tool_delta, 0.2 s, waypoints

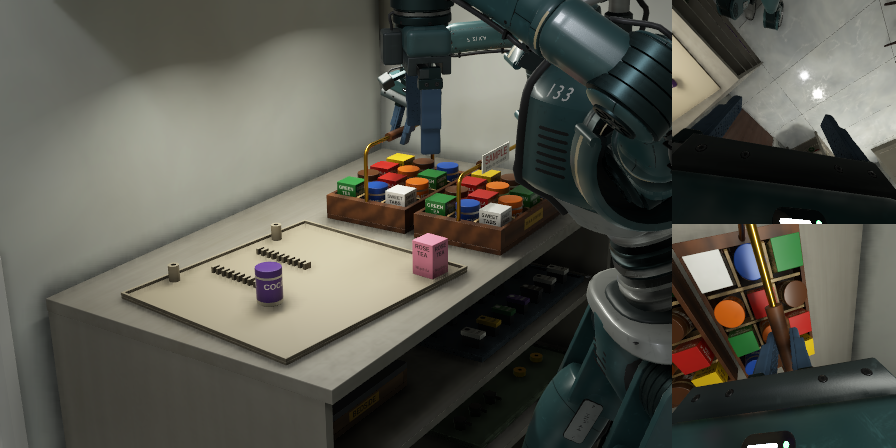R 110 622 2204, -24 95 17, -78 -30 55, 17. L 88 339 1229, 0 100 0, 7 0 -100, 110. Base. Camera 776, -1 35 94, 100 3 0

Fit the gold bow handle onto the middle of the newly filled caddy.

R501498505500500500483 L500500500
